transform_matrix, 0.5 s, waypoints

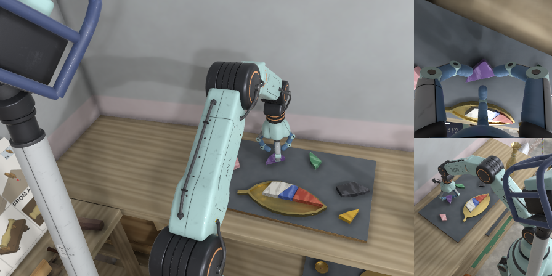R 564 -121 40, 0 -1 -100, -34 -94 1, 41, tips 0 -29 132, 25 14 132, -25 14 132. Base. Camera -402 -207 900, 74 25 -62, 22 -97 -13
matrix: 0.939 -0.344 -0.002 0.564 -0.344 -0.939 -0.006 -0.121 0.000 0.006 -1.000 0.040; gripper: 0.041; thumb: 0.000 -0.029 0.132; index: 0.025 0.014 0.132; middle: -0.025 0.014 0.132
base: 0.000 0.000 0.000

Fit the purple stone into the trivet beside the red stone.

matrix: 0.939 -0.344 -0.002 0.564 -0.344 -0.939 -0.006 -0.122 0.000 0.006 -1.000 0.025; gripper: 0.040; thumb: 0.000 -0.026 0.132; index: 0.023 0.013 0.132; middle: -0.023 0.013 0.132
